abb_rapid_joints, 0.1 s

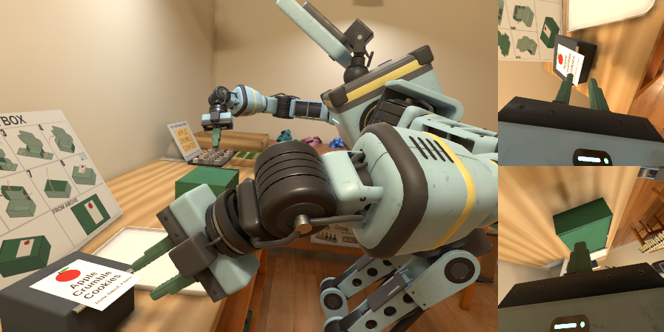R joints 120 40 -85 83 -58 75 -48, 569 -134 144, -11 61 -78, -99 0 14, 0. L joints 138 108 -107 90 115 -48 -130, 442 663 108, 75 -16 -64, -63 12 -77, 30. Torso joints 364. Base. Camera 287 994 326, 13 -97 -22, -99 -15 5
T_ROB_R: MoveAbsJ [120.4,40.2,-84.7,82.5,-57.6,75.3,-47.6], vmax, fine, tool0;
T_ROB_R: g_MoveTo 0.0;
T_ROB_L: MoveAbsJ [138.0,108.4,-106.9,90.5,114.6,-47.9,-130.2], vmax, fine, tool0;
T_ROB_L: g_MoveTo 29.6;
Set_torso [364.2];
Set_base [0.0,0.0,0.0];

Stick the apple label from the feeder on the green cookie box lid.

T_ROB_R: MoveAbsJ [120.4,40.2,-84.7,82.5,-57.6,75.4,-47.6], vmax, fine, tool0;
T_ROB_L: MoveAbsJ [137.4,108.3,-107.1,91.1,113.7,-46.7,-129.2], vmax, fine, tool0;
